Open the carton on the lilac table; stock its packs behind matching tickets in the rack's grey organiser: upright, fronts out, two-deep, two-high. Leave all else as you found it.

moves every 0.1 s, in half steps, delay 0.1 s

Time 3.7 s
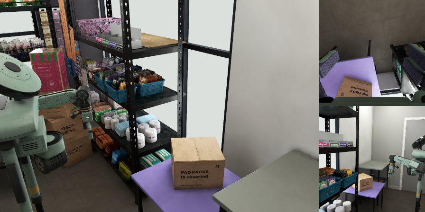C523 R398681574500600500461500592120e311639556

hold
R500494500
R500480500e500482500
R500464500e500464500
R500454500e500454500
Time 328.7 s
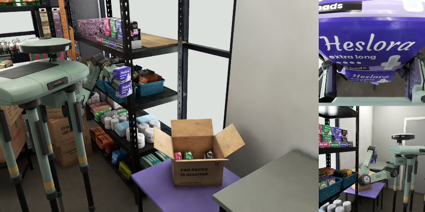C523 R445621619569546444437500422086e365662699

hold
hold
hold
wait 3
R489484520500492500500
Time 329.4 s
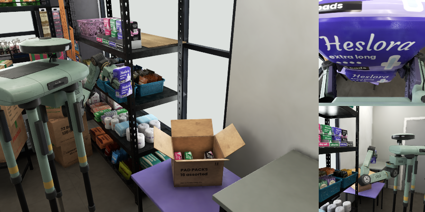C523 R445621619569546444437500422086e365662699

R473466541500482500500
R461452559500476500500
R456444567500472500500
R455440575500470500500
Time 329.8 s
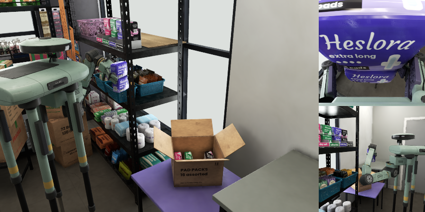C523 R438612631577546456451500413086e353656698

R455440575500468500500
R454440577500468500500
R454440577500468500500e445462481
R455442576501468502500e454462482
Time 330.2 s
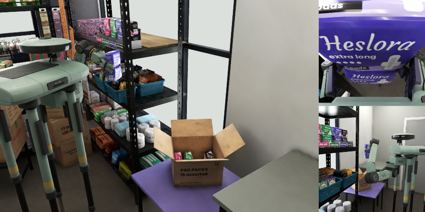C523 R428600647585546475472500404086e340648694

R456442578501468502500e452460478
R455442581502468499500
R456444578502468499500
R457444580500468500500
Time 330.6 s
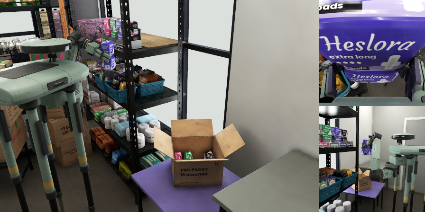C523 R419589662589546493492500400086e332642690

R457444580500468500500
R456444583500468500500
R458446582500470500500
R458446584502468499500
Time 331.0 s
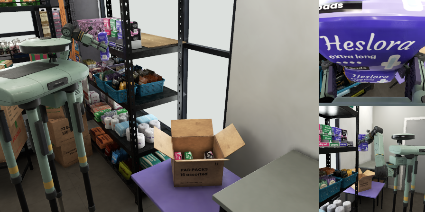C523 R410577679588546513515499401086e324633684

R458448584502468499500e483458474
R458446584502468499500e490456476
R460450583500468500500e492454475
R460450583500468500500e496454474
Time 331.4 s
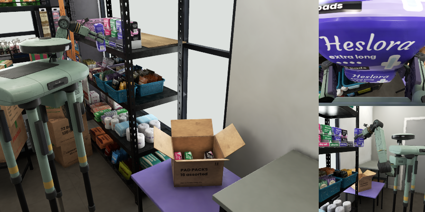C523 R400564699582546534539499408086e320621677

R463454578502470499500
R472462563502476499500
R480472547502482499500
R490484523
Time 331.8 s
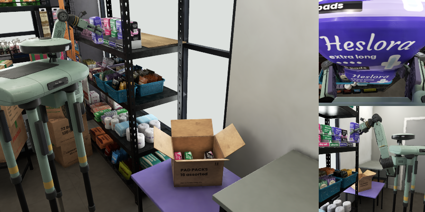C523 R394557712575546547553499415086e320615674

R497496508
hold
R502500499501498502500
hold
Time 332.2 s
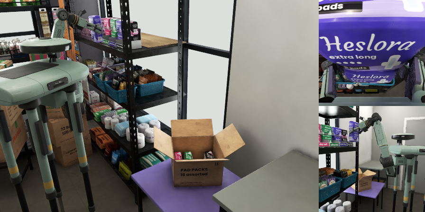C523 R393556714574546549556500417086e321613673

hold
hold
R521500515
R544500529
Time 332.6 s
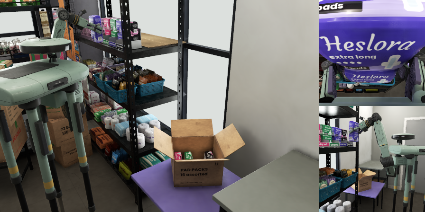C523 R393556714573546550556500417086e321613673

R557500539
R557500539
R554500536500500500500
R553500535
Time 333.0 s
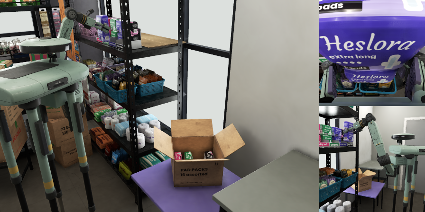C523 R405556722573547549556500417086e327610675

R550500534498500501500
R550498534
R550498532501500502500e544488512
R544502529501500502500
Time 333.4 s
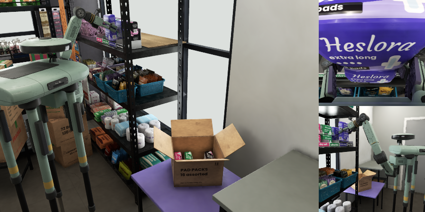C523 R416556730573548549556500417086e336607678

R532510520
R517518510
R506522504500500500500
R501524502
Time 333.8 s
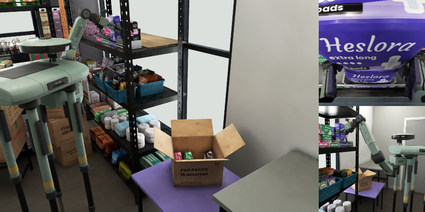C523 R422558733572549549556500417086e341607680

R498524501
R498524501
R500526500
R500524500
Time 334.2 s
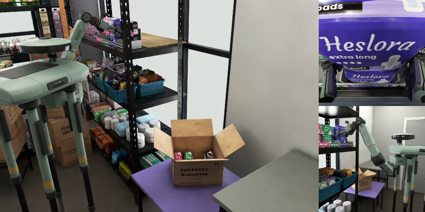C523 R422564734572549549556500417086e338611682

R499514498
hold
hold
hold
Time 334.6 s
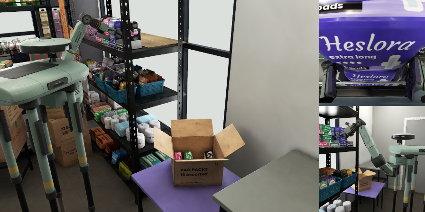C523 R422566733572549549556500417086e336614682

hold
hold
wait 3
R500500500500500500520
hold
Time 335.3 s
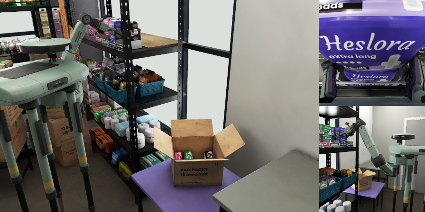C523 R422566733572549549556500417086e336614682

hold
hold
hold
R500500500
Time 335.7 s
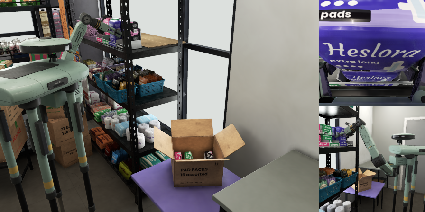C523 R422566733572549549556500417106e336614682

hold
hold
hold
hold
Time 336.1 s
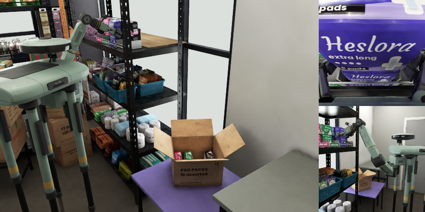C523 R422566733572549549556500417106e336614682

R497500499
R480498489
R462496476
R450494468
